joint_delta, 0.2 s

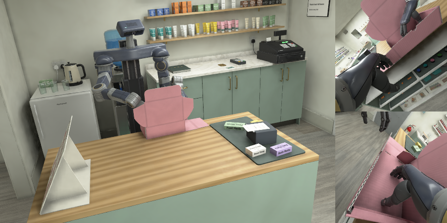R joints 7 78 -78 38 106 -68 -64, 614 16 876, 1 1 -100, 7 100 1, 83, tips 15 -4 124, 21 93 126, 4 96 125, -12 96 122, -28 97 106. L joints 69 3 -56 129 20 -78 -14, 444 219 899, 31 -5 -95, -94 13 -31, 64, tips 15 -8 124, 21 -86 125, 4 -87 125, -13 -87 122, -27 -89 109. Torso joints 529. Base. Camera 2095 -266 1555, -91 22 -35, 26 96 -8

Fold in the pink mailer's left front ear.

R497489500489500503488485t500505501i500501500m500498501r500501500l500500500 L498497499496495504496501t500500500i500500500m500500500r500499500l500500500 B500500500
